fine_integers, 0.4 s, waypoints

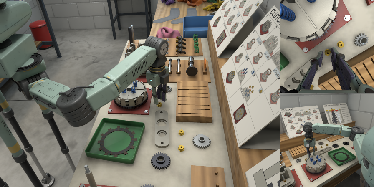R 728 75 41, 0 0 -100, 58 82 0, 25. Base. Camera 832 -716 691, -18 77 -61, 98 16 -9
72823,7520,4075,-9522,-29896,-45,2527,0,0,0

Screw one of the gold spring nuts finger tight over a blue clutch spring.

73109,7521,2066,-9654,-29854,-46,2528,7,3,1
